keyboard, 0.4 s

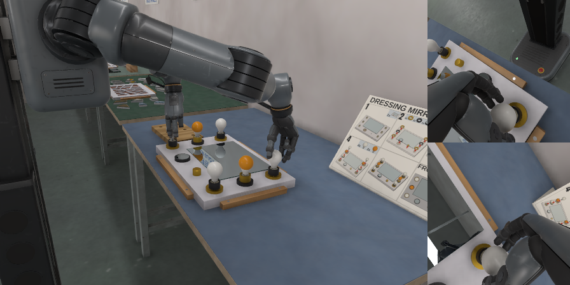R 200 406 937, -24 91 -34, 68 41 61, 53, tips 17 11 123, 27 81 125, 6 81 125, -13 40 66. L -152 397 1173, 0 92 39, -13 -39 91, 53, tips 16 -12 124, 27 -81 125, 6 -82 124, -13 -40 66. Base. Camera 507, 0 36 93, 100 -1 0

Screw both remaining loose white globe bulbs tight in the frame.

R> w1 q16 L> d3 q45
